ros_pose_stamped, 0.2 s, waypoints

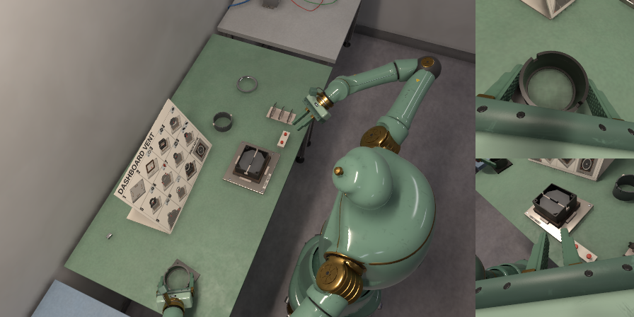R 374 -294 176, 52 64 -57, 77 -64 -1, 20. L 569 383 36, 41 -71 -57, -87 -50 0, 93. Base. Camera 205 538 1406, 23 -43 -87, -92 -40 -4
right_pose: {position: {x: 0.3744, y: -0.2942, z: 0.1759}, orientation: {x: -0.802, y: -0.373, z: -0.420, w: 0.201}}
right_gripper: {position: 0.0198}
left_pose: {position: {x: 0.5691, y: 0.3831, z: 0.0364}, orientation: {x: 0.767, y: -0.445, z: 0.400, w: 0.232}}
left_gripper: {position: 0.0928}
base: {forward: 0.0000, left: 0.0000, turn_left: 0.000}

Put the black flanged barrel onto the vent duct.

right_pose: {position: {x: 0.3743, y: -0.2943, z: 0.1759}, orientation: {x: -0.802, y: -0.373, z: -0.420, w: 0.201}}
left_pose: {position: {x: 0.5685, y: 0.3831, z: 0.0434}, orientation: {x: 0.768, y: -0.445, z: 0.399, w: 0.232}}
left_gripper: {position: 0.0740}
